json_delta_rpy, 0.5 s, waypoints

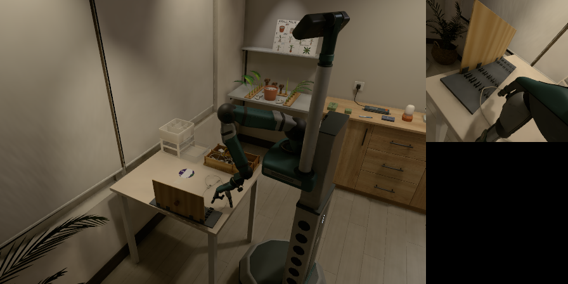R 338 219 40, -6 20 -98, 95 32 1, 67, tips 15 -9 124, 15 101 125, 6 44 74. Base. Camera -329 1239 1151, 50 -70 -51, -82 -58 0

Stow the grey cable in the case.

{"arm": {"position": {"x": 11.4, "y": -75.8, "z": -9.1}, "rotation": {"roll": -9.0, "pitch": -2.4, "yaw": 1.3}, "grip": 0.33, "thumb": {"thumb_x": 1.1, "thumb_y": 24.9, "thumb_z": -17.3}, "index": {"index_x": 0.8, "index_y": -22.6, "index_z": -17.9}, "middle": {"middle_x": -0.2, "middle_y": 0.2, "middle_z": 0.0}}, "base": {"forward": 0.1, "left": 0.0, "turn_left": 0.0}}
